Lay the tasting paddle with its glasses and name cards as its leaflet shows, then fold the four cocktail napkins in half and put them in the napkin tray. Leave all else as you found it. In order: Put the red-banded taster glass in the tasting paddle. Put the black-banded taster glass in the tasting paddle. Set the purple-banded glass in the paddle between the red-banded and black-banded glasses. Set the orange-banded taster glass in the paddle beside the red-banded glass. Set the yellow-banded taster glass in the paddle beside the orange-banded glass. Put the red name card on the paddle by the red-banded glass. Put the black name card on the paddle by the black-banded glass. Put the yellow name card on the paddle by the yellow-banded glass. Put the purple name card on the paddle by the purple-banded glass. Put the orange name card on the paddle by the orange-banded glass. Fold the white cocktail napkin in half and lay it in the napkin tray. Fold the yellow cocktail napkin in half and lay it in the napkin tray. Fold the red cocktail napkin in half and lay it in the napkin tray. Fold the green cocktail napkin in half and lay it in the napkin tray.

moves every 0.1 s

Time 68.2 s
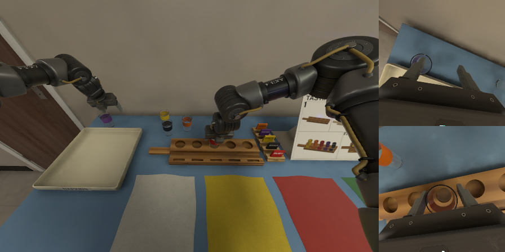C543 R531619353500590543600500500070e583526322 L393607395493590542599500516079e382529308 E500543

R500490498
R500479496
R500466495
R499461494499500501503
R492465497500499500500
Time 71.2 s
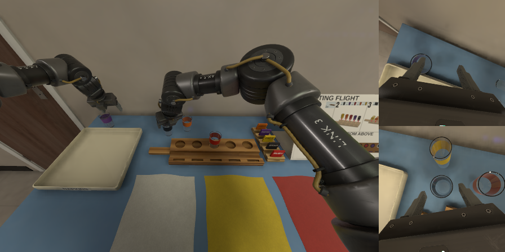C543 R472612372476587544589501547077e543530322 L393607395493590542599500516079e382529308 E500543

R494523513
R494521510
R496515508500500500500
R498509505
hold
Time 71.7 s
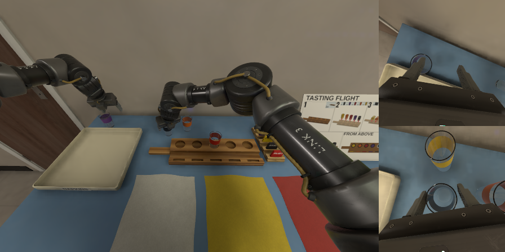C543 R470622377477587544589500546073e538539323 L393607395493590542599500516079e382529308 E500543

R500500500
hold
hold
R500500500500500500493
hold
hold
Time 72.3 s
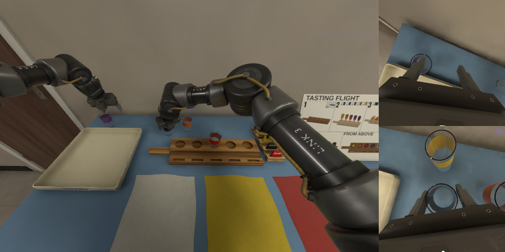C543 R469622377477587544589500546066e538539323 L393607395493590542599500516079e382529308 E500543

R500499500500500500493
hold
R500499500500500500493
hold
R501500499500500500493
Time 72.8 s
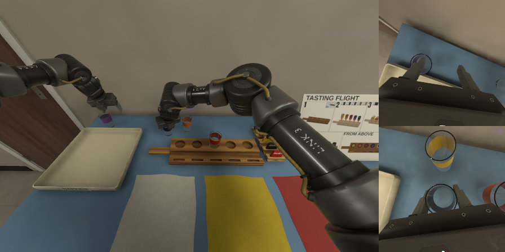C543 R469622378477587544589500546054e538539323 L393607395493590542599500516079e382529308 E500543

hold
hold
R500500500
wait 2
R500490500
R501480500
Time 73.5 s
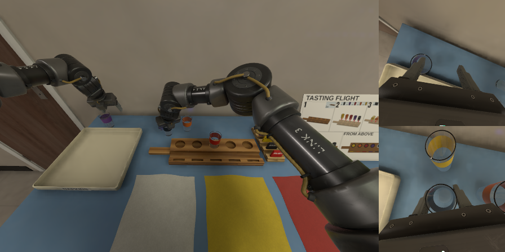C543 R469621377477587544589500546054e538538323 L393607395493591542599500516079e382529308 E500543

R503469499
R506464496
R513465492500502500500
R523472489500504500500
R530478486500504500500e528476499
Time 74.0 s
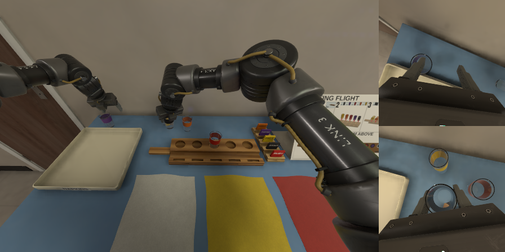C543 R475605375478586545590500544054e545526322 L393607395493591542599500516079e383529308 E500543

R534481484500504500500e531476498
R536482482499505500500
R536482481499505500500
R537483482499505499500
R537485483500505499500
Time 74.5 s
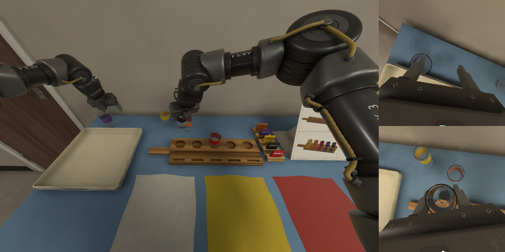C543 R491596367481586547593500537054e562515320 L393607395493591542599500516079e382530308 E500543

R539488486500505500500
R541492488500506500500
R543497490499507500500
R544499491499507500500e533493492
R543500492499506500500
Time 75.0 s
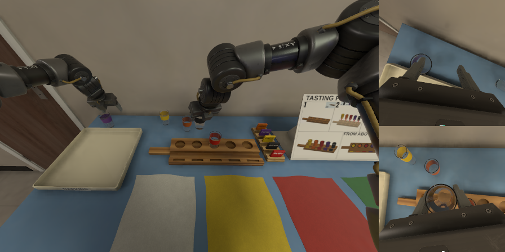C543 R514591360486586549596500526054e579511317 L393607395493591542599500516079e382530308 E500543

R544500492500506499500
R544500492500507499500
R544500492500507500500
R543500492500507500500
R543500492500507500500e533499486
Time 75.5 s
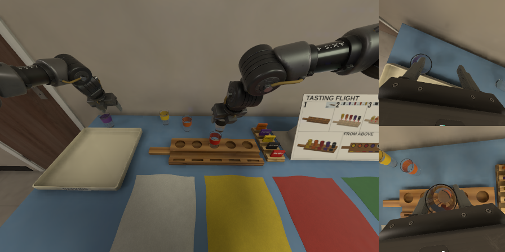C543 R534591356492586550599500516054e598510311 L393607395493591542599500516079e382529308 E500543

R543500493499506500500e532499484
R543501493499506500500
R543505494500506499500
R542507497500505499500
R542510499500504500500
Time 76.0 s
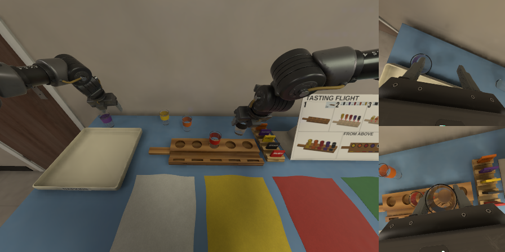C543 R559593353498586550600500504054e615513304 L393607395493590542599500516079e382530308 E500543

R540513499500504500500
R532520499500504500500
R523525500e515518496
R512529500e507518502
R504530500e503518506
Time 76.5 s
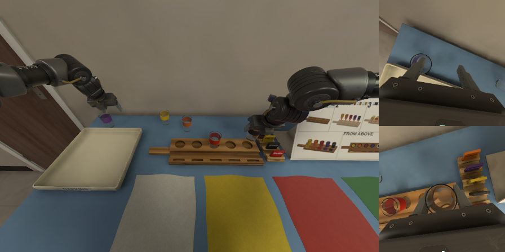C543 R573604353500587550600500500054e626522300 L393607395493590542599500516079e382530308 E500543

R500526499
R500518499
R500510499
hold
hold
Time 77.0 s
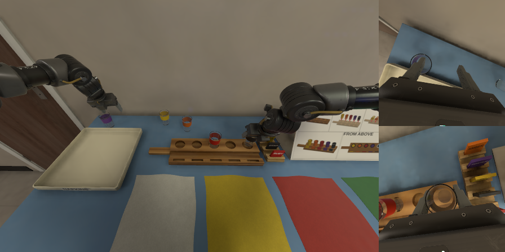C543 R574613353500587550600500500054e627528302 L393607395493590542599500516079e382530308 E500543

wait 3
R500500500500501500500
R500502500
R500504500
R500504500
R500505500
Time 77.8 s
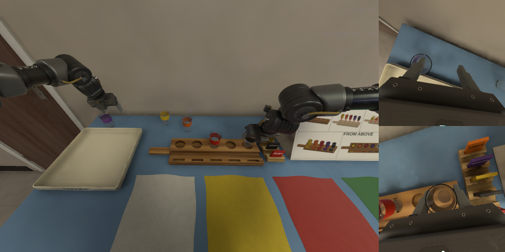C543 R574614353501587550600500499054e626529302 L393607395493591542599500516079e382530308 E500543

R500505500
R500505500
R500504500
R500504499
R500504499
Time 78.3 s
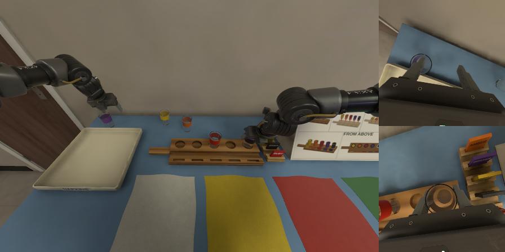C543 R574617353501587550600500499054e626531303 L393607395493591542599500516079e382530308 E500543

R500505499
R500505500
R500504500
R500503500
R500500500
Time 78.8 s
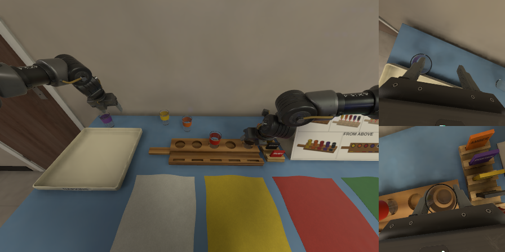C543 R574619353501586550600500499054e626532304 L393607395493590542599500516079e382530308 E500543

hold
R500500500
hold
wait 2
R500500500500500500516
hold
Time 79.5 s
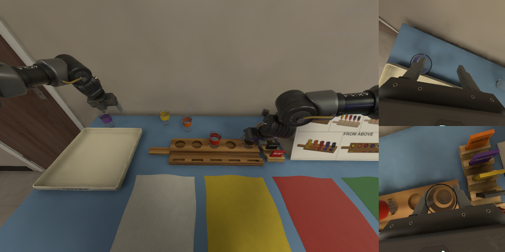C543 R574619353501587550600500499054e626532304 L393607395493590542599500516079e382530308 E500543

hold
hold
hold
hold
R499490498 L499500499
R499479496
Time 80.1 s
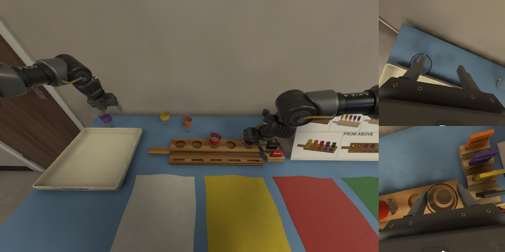C543 R573618352501587550600500499070e626531303 L393607394493591542599500516079e382530308 E500543

R500467494 L497500498
R500463492 L496499497500499500500
R502465491499497499500 L496499497
R504472491497494498495 L497500497
R506484491496490496500 L497500497500499500500
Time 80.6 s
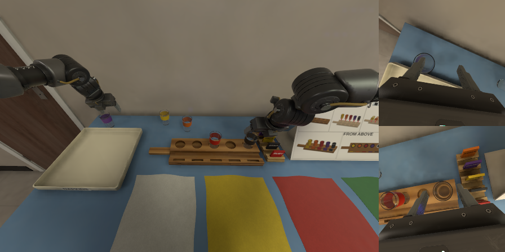C543 R574601349499587549600499503070e629521297 L391607393492591542599500517079e381530307 E500543

R508493491495487495492e508494488 L497500497
R509498490494485495500 L497500498
R509499490494485495497 L497500498
R509499489494485494500 L496500497500499500500
R510498489494485494500 L496500497
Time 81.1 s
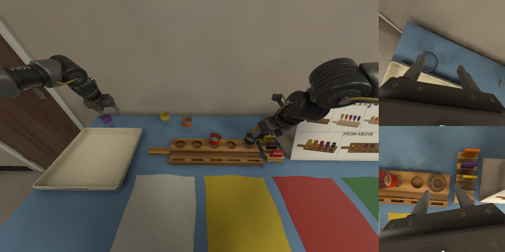C543 R578599343497592540595491529059e633520291 L390607392492591542598500518079e379530305 E500543

R509498490494485495500 L496500498
R509498489494485495494 L496500498
R510499489494485494500 L497500497500499500500
R510498489494485494497 L497500497
R510498490494484495500 L497500497
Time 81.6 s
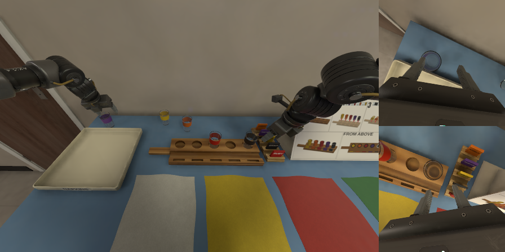C543 R583598338497596529583486555050e636520287 L388607391491591542598500520079e378530304 E500543

R510498490495484495497e501495494 L497500497
R510499489495485494500 L497499497500499500500
R510498489494485494497e499491496 L496499498
R510498489494485494500e499492496 L496500498
R510497490494485495497e499493496 L496501497
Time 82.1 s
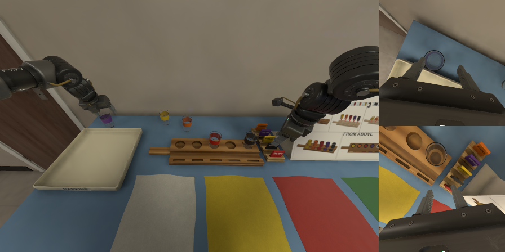C543 R589597333500598519562486577044e637517285 L386607389491591541598500521079e376530303 E500543

R510498490494485495500e497491497 L496500497500499500500
R511498490494485494497e495487497 L497499497
R511498489494485494500e495488497 L497500498
R511497489494485494496 L496500498
R511497490495485494500 L496500497500499500500
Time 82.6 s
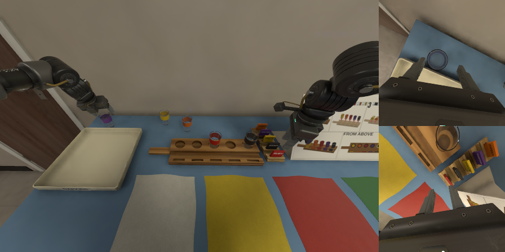C543 R594596327506599509538490592034e635512283 L384607388491591541598500522079e375530302 E500543

R510498490495485495497 L497500497
R511498490494485495500e495490498 L497500497
R511498490494486494500e492485498 L496500497
R510497491495487494500e492487499 L496500497500499500500
R508497492496488496497e496493498 L497501498
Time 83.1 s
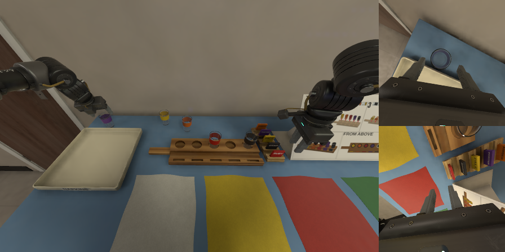C543 R600595322514599502512496599031e633507282 L382607387490591541597500523079e374530300 E500543

R506498494496490497500 L499500499
R506500496497493498500 L499500499
R503500498
hold
R500499499500500499500
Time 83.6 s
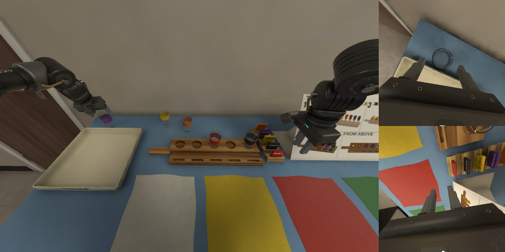C543 R602594320517599500501500600028e632506281 L382607386490591541597500523079e373530300 E500543

hold
R500500500
L500502501501500500500
L500507503504500500500
L499514506506500501496
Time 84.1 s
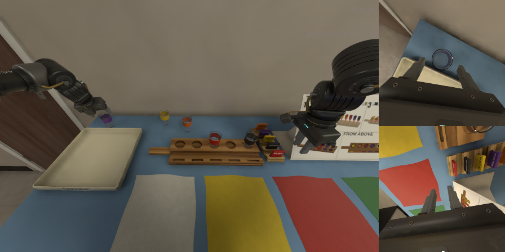C543 R602594320518598500501500600028e632506282 L382609387490590543597500523079e372531300 E500543

L497519509506500501500
L497522511504500501494
L497522512
L498519511
L498514508
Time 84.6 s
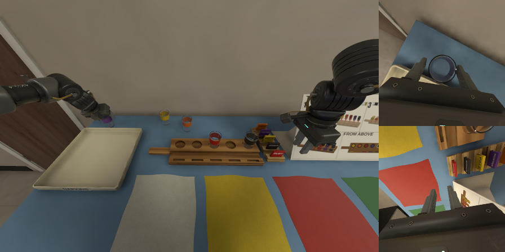C543 R602594320518598500501500600028e632506282 L380619392489587548597500523073e373538302 E500543

L499508504
L500503501
hold
hold
L500500500500500500493
hold
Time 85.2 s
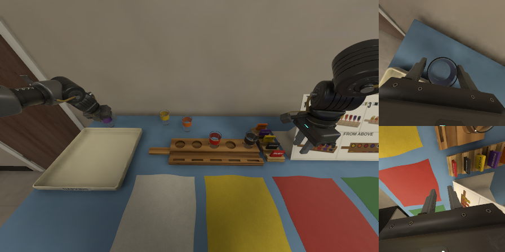C543 R602594320518598500501500600028e632506282 L380621393489587548597500523073e374540304 E500543

hold
L500499500500500500493
hold
L500499500500500500493
hold
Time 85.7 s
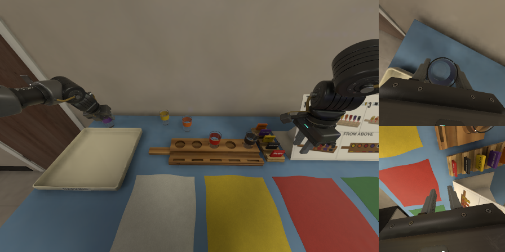C543 R602594320518598500501500600028e632506282 L380621393489587548597500523056e374540304 E500543

L500500500500500500493
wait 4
L500490500
L500478500
L500464500
L502458498
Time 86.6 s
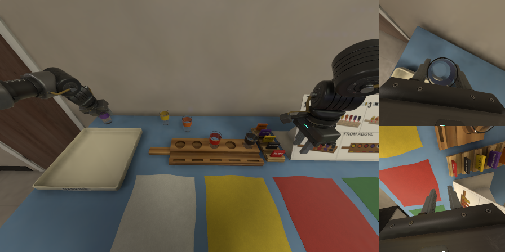C543 R602594320518598500501500600028e632506282 L380611393489587548597500523055e374536302 E500543

L509461496500502500500
L518470493500504500500
L529482489500506500500
L538490486500507500500
L543493484500509500500
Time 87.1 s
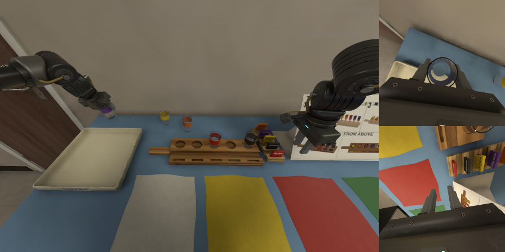C543 R602594320518598500501500600028e632506282 L394600388493586550599500514055e373528299 E500543

L544494484500509500500
L544495483500509500500e505491501
L545494483500509500500e507490502
L545494483500510499500e508491503
L544495483499510499500
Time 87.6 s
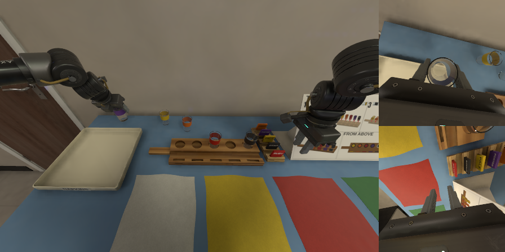C543 R602594320518598500501500600028e632506282 L417597380502586551600500497055e376523300 E500543

L544495484499509500500
L544494484500509500500
L544494483500509500500
L544494483500509500500
L543494483500509500500e518489508
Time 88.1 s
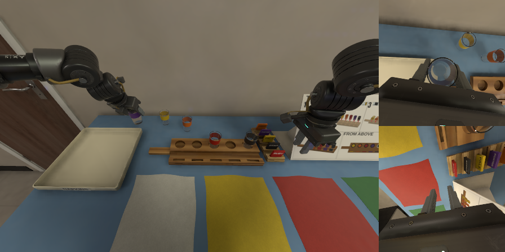C543 R602594320518598500501500600028e632506282 L439594371509586550598500481055e383520304 E500543

L543494483500509500500e520488508
L545494483499510499500e521489509
L545494484499509499500
L545495485500509500500
L544497487500509500500
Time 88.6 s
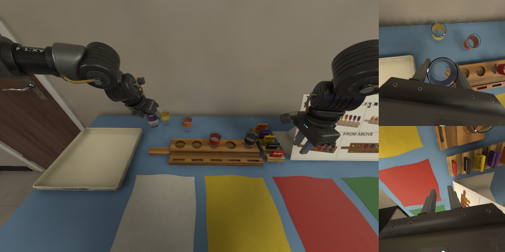C543 R602595320518598500501500600028e632506282 L463591363517586547594500465055e394515309 E500543

L545498490500509500500
L546499492500508500500
L547500493500508500500e536495511
L547500493500508500500e537496510
L547499493500508500500e535497509
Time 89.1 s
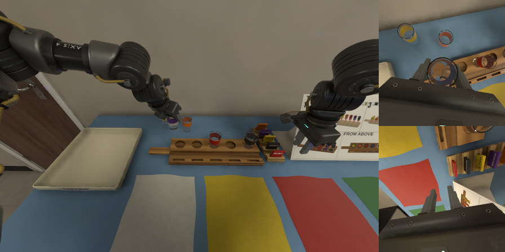C543 R602594320518598500501500600028e632506282 L487591359524587544588500452055e412512315 E500543

L547499493500508499500e535499508
L546499494500508499500
L545499494500508500500
L546499493500508500500
L547500493501508500500
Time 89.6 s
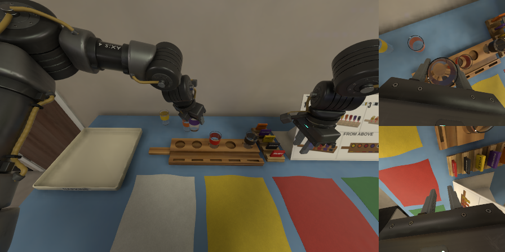C543 R602594320518598500501500600028e632506282 L509591356529587540581500441055e431512318 E500543

L547500493501508499500
L547499493500508499500
L545499493500508500500e537501497
L546499493500507500500e539501495
L546500495500506500500e539504495
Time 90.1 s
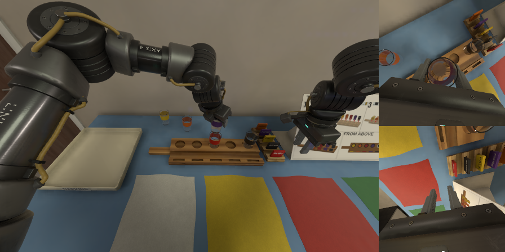C543 R602594320518598500501500600028e632506282 L536591353535587535571500429055e450514318 E500543

L546502496500505500500e540507494
L543504497501504500500
L539508498501503499500
L528519499501502499500
L514530500
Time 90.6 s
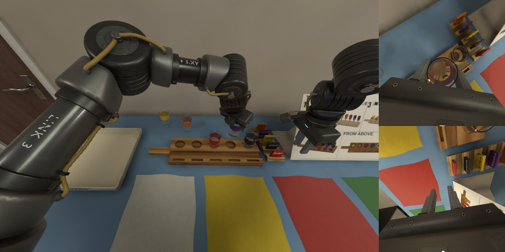C543 R602594320518598500501500600028e632506282 L554597352537586534567500425055e469520316 E500543

L505536500
L500535500
L499528500
L500520499
L500510499
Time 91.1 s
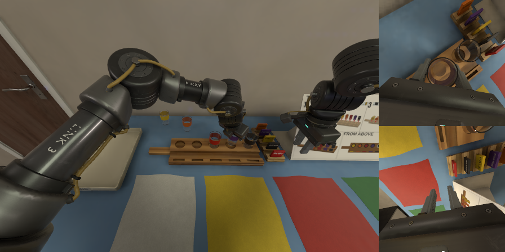C543 R602594320518598500501500600028e632506282 L555612351538586534567500425055e472530318 E500543

hold
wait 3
L500500500
L499502500499501500500
L499503499
L499504499
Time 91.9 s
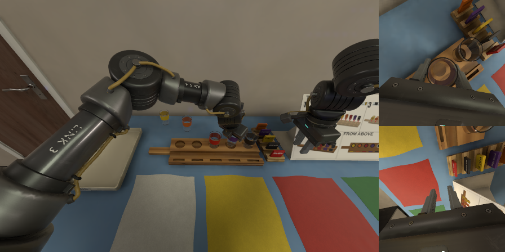C543 R602594320518598500501500600028e632506282 L555613352538587533566500425055e472531319 E500543

L499504499
L499505499
L499505500
L500505500
L500504500
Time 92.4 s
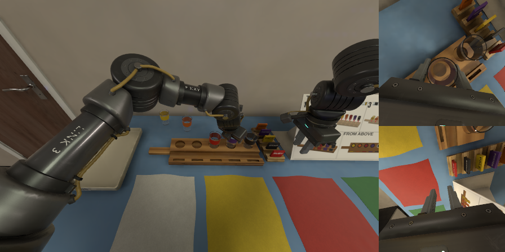C543 R602594320518598500501500600028e632506282 L555615351538587533566500425055e472533319 E500543

L500504500
L500504500
L500504500
L500504499
L500505499
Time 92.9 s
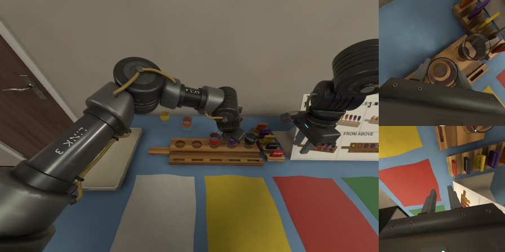C543 R602594320518598500501500600028e632506282 L555618351538587533566500425055e472535319 E500543

L500505499
L500499500
L499499500
hold
hold
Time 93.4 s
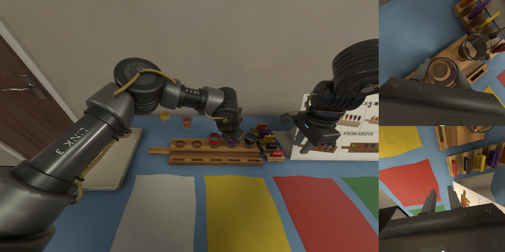C543 R602594320518598500501500600028e632506282 L555618351538587533566500425055e472535319 E500543

hold
hold
L500500500500500500513
hold
hold
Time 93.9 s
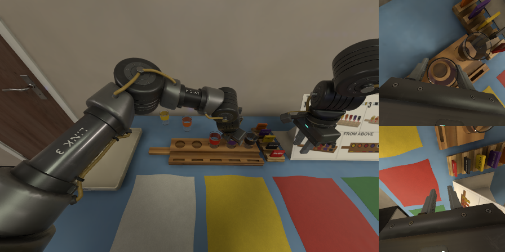C543 R602594320518598500501500600028e632506282 L555618351538587533566500425065e472535319 E500543

hold
hold
hold
L499491499500500501500
L498480498
L497468497
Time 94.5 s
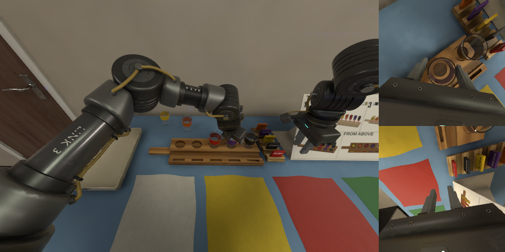C543 R602594320518598500501500600028e632506282 L555614351537587533566500425068e472532319 E500543

L495462498
L490465500500498500500
L483474505500495500503
L474486511499492501500
L465495517498489501503
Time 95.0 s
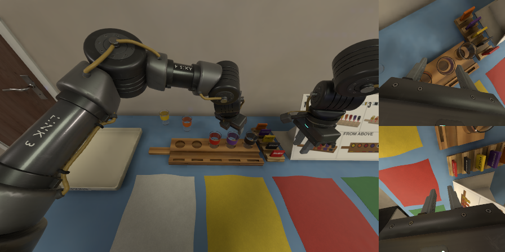C543 R602594320518598500501500600028e632506282 L549600352536587535569500428071e465522318 E500543

L461501519498488501500
L460502519499487501500
L460502518499487501500
L461501518498488501504
L460501519498487501500e479497503
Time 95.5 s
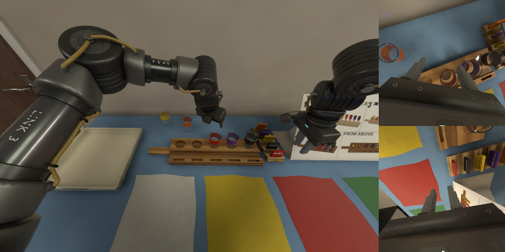C543 R602594320518598500501500600028e632506282 L527600362525589539585499447076e453522321 E500543

L460501519498487501500e481496502
L460501519499487501500
L460501519499488502504
L459502519498488502500
L461502518498488501500
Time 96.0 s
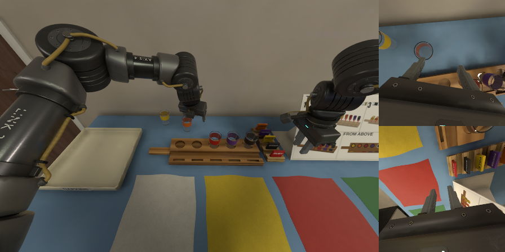C543 R602594320518598500501500600028e632506282 L506601372514590541594500467080e442521322 E500543

L469505516499490501500
L479509514500493501500
L490513511500496500500
L497513508500498500500
L500508504
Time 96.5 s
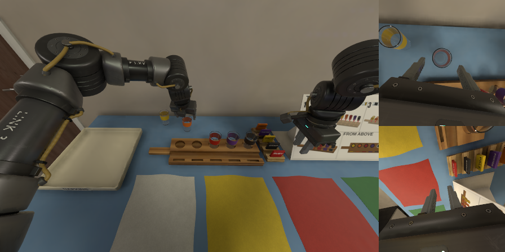C543 R602594320518598500501500600028e632506282 L497606379509591541598500478080e439525324 E500543

L501503501
hold
hold
hold
L500506502500500500497
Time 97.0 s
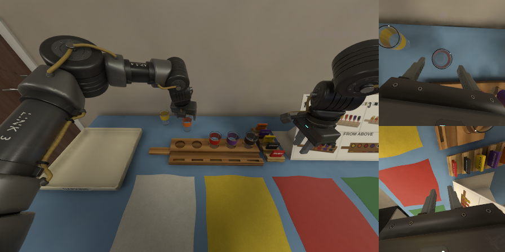C543 R602594320518598500501500600028e632506282 L497607379509591541598501478080e439526324 E500543

L501512505500500500495
L501519508
L502523509
L503525510
L503524510500500499497
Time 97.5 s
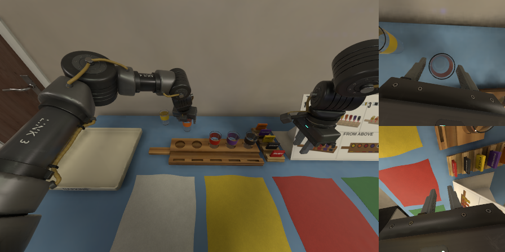C543 R602594320518598500501500600028e632506282 L498618384509591541598501478072e442533326 E500543

L501519509
L501513506
hold
L500501500
hold
L500500500
